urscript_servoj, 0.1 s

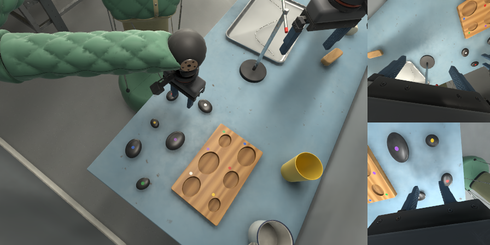R joints 98 23 -93 111 -84 87 -42, 643 79 75, 0 0 -100, -76 -64 0, 50. L joints 86 65 -59 116 101 -116 53, 640 388 249, 0 0 -100, 0 -100 0, 110. Torso joints 538. Camera 958 0 637, -38 11 -92, 18 98 5
servoj([1.7121, 0.4063, -1.6251, 1.9454, -1.4596, 1.5212, -0.7376]) # right
rq_move(139) # right
servoj([1.5068, 1.1307, -1.0244, 2.0166, 1.7618, -2.0176, 0.9208]) # left
rq_move(0) # left
set_torso([0.538])

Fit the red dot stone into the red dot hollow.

servoj([1.7074, 0.4314, -1.6266, 2.0146, -1.4665, 1.5167, -0.6928]) # right
rq_move(117) # right
servoj([1.5067, 1.1305, -1.0244, 2.0153, 1.7615, -2.0179, 0.9198]) # left
